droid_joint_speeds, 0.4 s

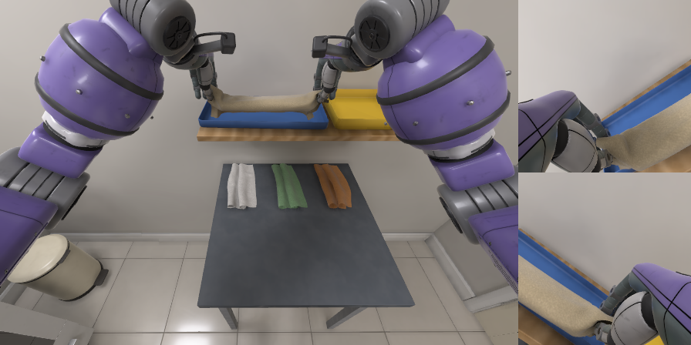R joints 80 29 -34 110 32 -101 38, 568 -139 436, 24 1 -97, 97 3 24, 0, tips 17 45 121, 21 59 125, 4 57 124, -13 53 122. L joints 85 26 -41 106 30 -101 45, 577 112 437, 23 1 -97, -97 -3 -23, 0, tips 15 -47 121, 22 -58 126, 4 -53 123, -12 -51 122. Torso joints 496. Base. Head 0 45. Camera 131 0 632, 71 0 -70, 0 -100 0

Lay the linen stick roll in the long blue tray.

[0.17, -0.15, -0.05, -0.53, 0.02, 0.14, -0.19, 1.00, 0.000, 0.000, 0.000, 0.000, 0.000, 0.000, 0.000, 0.000, 0.000, 0.000, 0.000, 0.000, 0.14, -0.15, -0.02, -0.53, 0.04, 0.17, -0.20, 1.00, 0.000, 0.000, 0.000, 0.000, 0.000, 0.000, 0.000, 0.000, 0.000, 0.000, 0.000, 0.000, 0.000, 0.000, 0.000, 0.000, 0.00, 0.00]
